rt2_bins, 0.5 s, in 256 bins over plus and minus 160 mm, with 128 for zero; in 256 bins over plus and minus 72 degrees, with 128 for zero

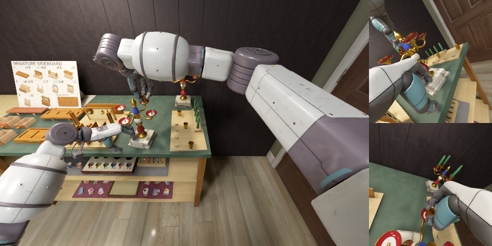R 857 -97 226, 0 2 -100, 61 -79 -2, 13, tips 20 41 152, 34 74 154, 8 74 154. L 770 40 43, 13 -34 -93, -30 88 -36, 61, tips 22 -17 153, 30 -99 155, 6 -99 154. Base. Head -24 40. Camera 218 -35 559, 70 -32 -64, -41 -91 0

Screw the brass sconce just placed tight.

0 128 128 128 127 128 95 255 128 130 128 127 127 128 128 128 128 128 128 128 128 128 128 156 128 128 128 128 128 128 128 128 128 128 128 128 128 128
